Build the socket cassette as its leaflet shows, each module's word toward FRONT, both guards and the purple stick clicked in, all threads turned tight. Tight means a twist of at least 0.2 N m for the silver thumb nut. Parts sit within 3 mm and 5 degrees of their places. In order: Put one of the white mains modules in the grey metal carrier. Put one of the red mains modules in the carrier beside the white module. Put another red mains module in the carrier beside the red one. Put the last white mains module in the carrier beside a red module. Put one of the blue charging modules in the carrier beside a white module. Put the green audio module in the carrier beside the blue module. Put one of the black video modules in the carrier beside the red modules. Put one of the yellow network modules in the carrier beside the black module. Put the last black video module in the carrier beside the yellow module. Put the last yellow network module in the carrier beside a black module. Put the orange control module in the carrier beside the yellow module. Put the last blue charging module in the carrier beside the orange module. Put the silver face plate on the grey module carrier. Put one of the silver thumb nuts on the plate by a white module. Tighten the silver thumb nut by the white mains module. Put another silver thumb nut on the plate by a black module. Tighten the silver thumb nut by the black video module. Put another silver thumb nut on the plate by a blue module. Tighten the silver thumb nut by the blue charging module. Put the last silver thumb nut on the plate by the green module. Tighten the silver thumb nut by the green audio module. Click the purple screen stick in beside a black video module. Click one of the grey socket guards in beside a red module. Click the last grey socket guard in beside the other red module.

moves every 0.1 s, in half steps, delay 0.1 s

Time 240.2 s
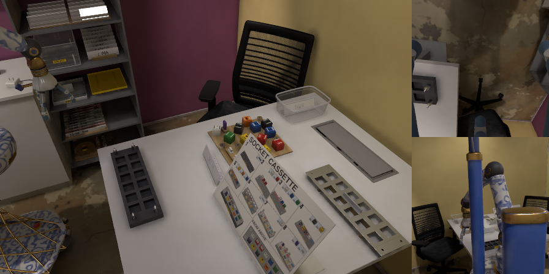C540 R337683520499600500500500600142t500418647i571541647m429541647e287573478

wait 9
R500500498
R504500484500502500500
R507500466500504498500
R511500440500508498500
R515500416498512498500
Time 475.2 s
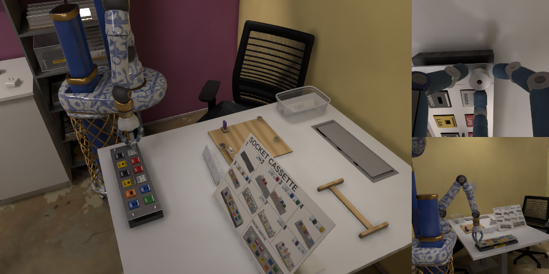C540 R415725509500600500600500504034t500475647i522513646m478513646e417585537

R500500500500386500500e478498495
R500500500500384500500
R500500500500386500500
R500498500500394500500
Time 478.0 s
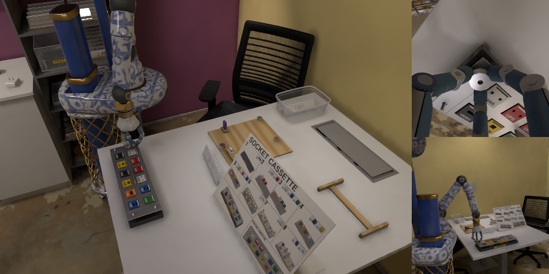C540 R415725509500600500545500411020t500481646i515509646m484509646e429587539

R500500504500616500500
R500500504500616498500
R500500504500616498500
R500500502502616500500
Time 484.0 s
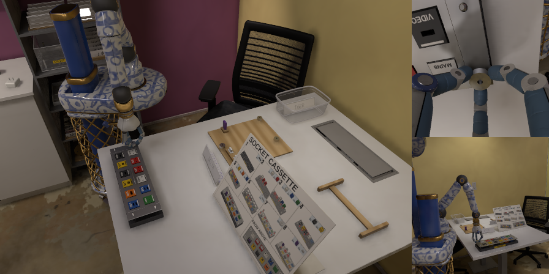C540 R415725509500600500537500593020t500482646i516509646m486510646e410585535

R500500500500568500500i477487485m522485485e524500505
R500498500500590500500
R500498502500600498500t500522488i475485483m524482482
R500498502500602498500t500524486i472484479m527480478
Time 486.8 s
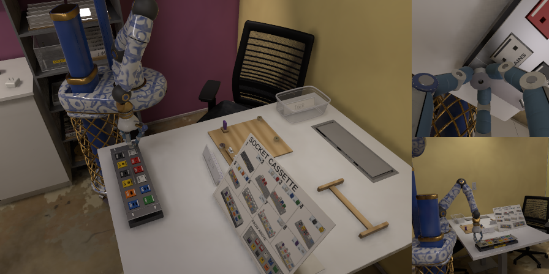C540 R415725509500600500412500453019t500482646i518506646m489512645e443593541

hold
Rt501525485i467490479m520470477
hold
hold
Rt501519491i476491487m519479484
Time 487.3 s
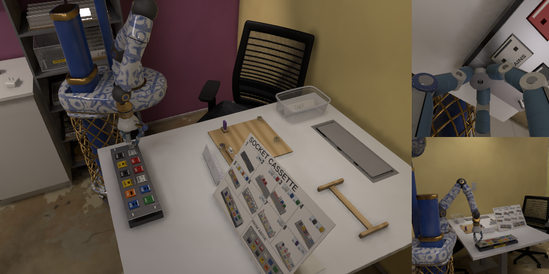C540 R415725509500600500415500448019t500482646i517506646m489511645e443593541

Rt500506498i492498497m505493497
Rt500499500i500501500m499500500
Rt500499500i501501500m499500500
Rt500498500m498500500
Rt500498499i501501499m498500499
Rt500494500i504504500m492502500
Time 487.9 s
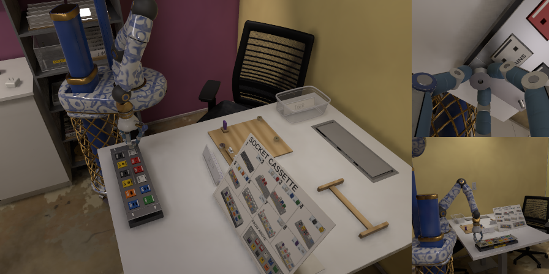C540 R415725509500600500414500448024t500479647i520507647m487514646e443593541

Rt500492500i506507500m488502500
Rt500494500i504506500m490501501
hold
R500498500i500501500
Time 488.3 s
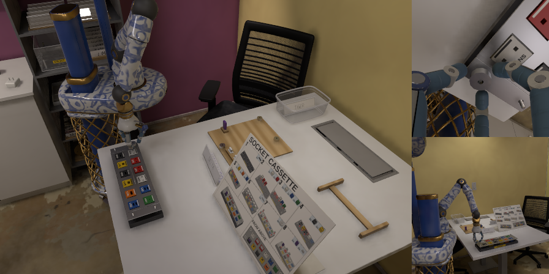C540 R415725509500600500414500449039t500472646i524513646m477515646e443593541

R500490500
R504480500500498500500
R516470501500490500500m500499500
R532462502500478500500
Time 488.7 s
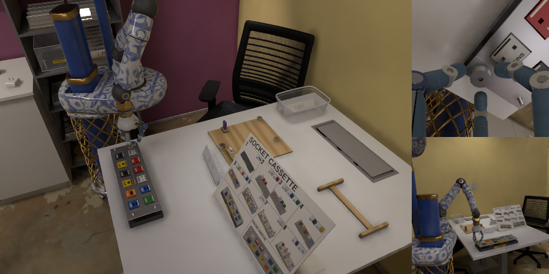C540 R416722509500600500415500447040t500472646i524514646m476515646e443590545

R558462504500462500500
R584468505500446500500
R611482505500434502500
R627492508500426502500
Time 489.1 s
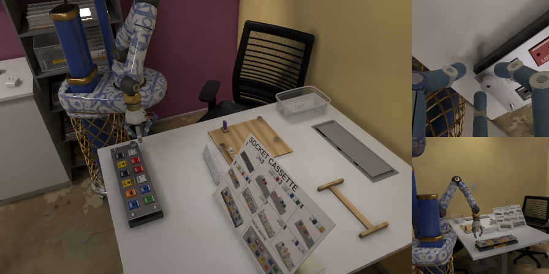C540 R430715510500600500436500423040t500472646i524514646m476514646e447586557

R633496510500422500500
R633498510502420498500
R631498508502422498500
R635498508500422498500e537524522
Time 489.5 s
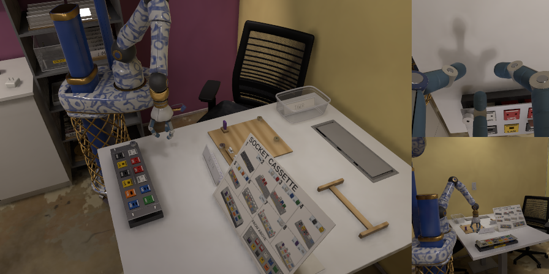C540 R458715511499600500488500401040t500472646i524514646m476514646e454589563

R635498508500422498500
R633500508500422498500
R631500508500422498500
R629502508500422498500
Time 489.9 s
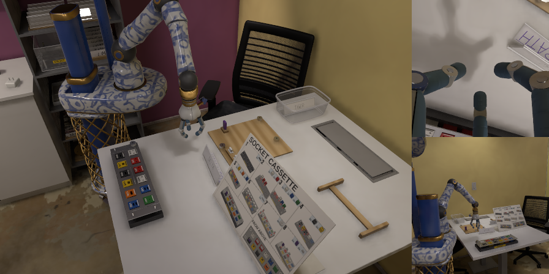C540 R487714513499600500545501411040t500472646i524514646m476514646e463596566

R617514507500428498500
R598526504500438498500
R572536502500452498500
R546538501500468498500
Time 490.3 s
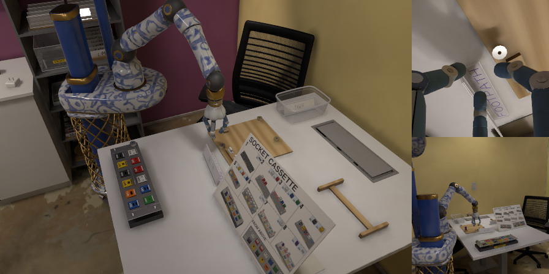C540 R510718514499600500582501443040t500472646i524514646m476514646e470606563

R522532501500484498500
R506522500
R500512498500500498500
hold
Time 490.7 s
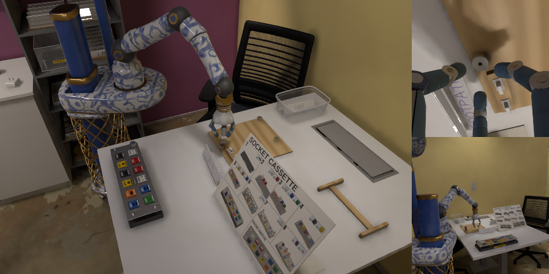C540 R514724515499600500588501453040t500472646i524514646m476514646e472610561

hold
hold
R498504500500498500500
R498512500500496500500
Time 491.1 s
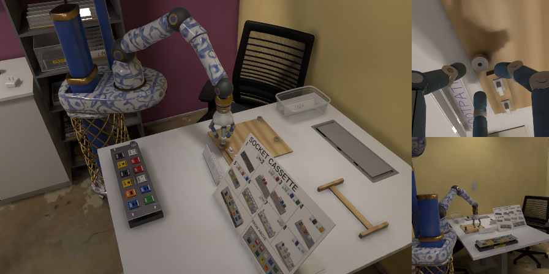C540 R514725515500600500588500453040t500472646i524514646m476514646e472610561

R498520500500494500500
R500526502500494498500
R500530502500494498500
R498532500500494500500
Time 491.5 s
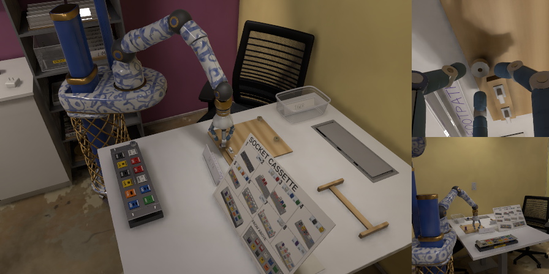C540 R514730515500600500590500457040t500472646i524514646m476514646e473613560

R500528498
R500522500
R500514502
R500508500
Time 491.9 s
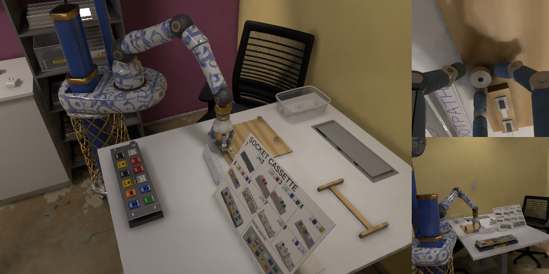C540 R514735515500600500591500459040t500472646i524514646m476514646e474616558

hold
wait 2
Rt500504500i496498500m504498500
hold
Rt500504500m504498500
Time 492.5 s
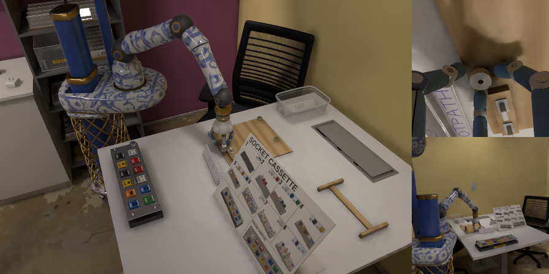C540 R514736515500600500591500458036t500474646i523513646m477513646e474616558

Rt500504500i496498500m504498500
Rt500504500i496498500m504498500
Rt500504500m504498500
Rt500504500i496498500m504498500
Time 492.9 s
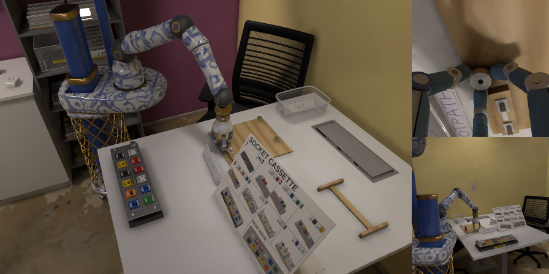C540 R514736515500600500591500458026t500479646i518511646m482511646e474616558

Rt500504500i496498500m504498500
Rt500499500i501500500m502499500
Rt500503498i495497497m505497497
Rt500508496i490494494m510494494
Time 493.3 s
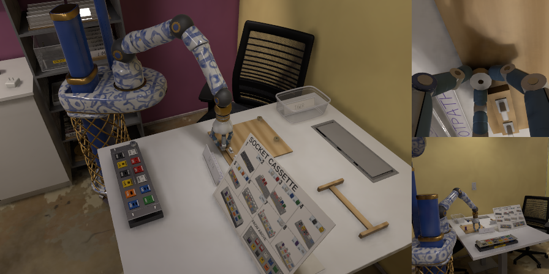C540 R514735515500600500591500458023t500480646i517510647m484509647e474616558

Rt500510496i488493494m511494494
R500496500t500507497i491495496m508496496
R500488500
R498472500
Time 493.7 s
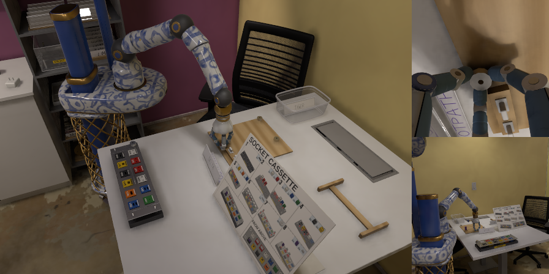C540 R514735515500600500591500458021t500481646i517510646m485508646e474615558

R496452500500496500500
R488434499500488500500e479454515
R472426498500480500500
R449428493500470500500i490494495m509496496
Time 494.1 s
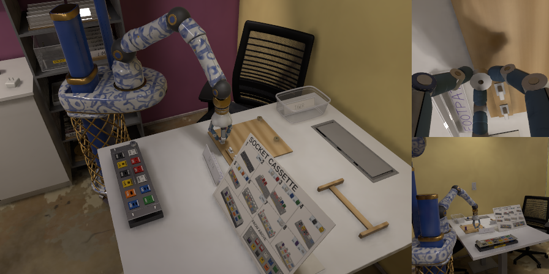C540 R511722515501600500594499466021t500481646i517510646m485508646e469606561

R423442489500462502500t500508497i489493495m510495495
R399460486500458502500t500509497i488492494m512494495
R379480485500456502500t500509496i487492493m512494494
R367494484500454502500
